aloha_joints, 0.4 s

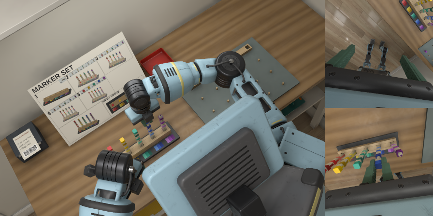R joints 126 40 -89 88 95 -96 78, 567 -235 190, 1 0 -100, -49 -87 0, 14. L joints 153 17 -81 85 -57 110 -103, 423 54 423, 0 0 -100, 0 -100 0, 110. Torso joints 390. Base. Camera 92 228 1481, 30 -36 -88, -89 -43 -13
[2.671, 0.305, -1.415, 1.489, -0.988, 1.918, -1.806, 1.00, 2.206, 0.693, -1.555, 1.528, 1.666, -1.678, 1.354, 0.13, 0.390, 0.000, 0.000, 0.000]

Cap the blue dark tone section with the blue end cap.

[2.671, 0.305, -1.415, 1.489, -0.988, 1.918, -1.807, 1.00, 2.196, 0.695, -1.590, 1.536, 1.661, -1.636, 1.356, 0.00, 0.390, 0.000, 0.000, 0.000]
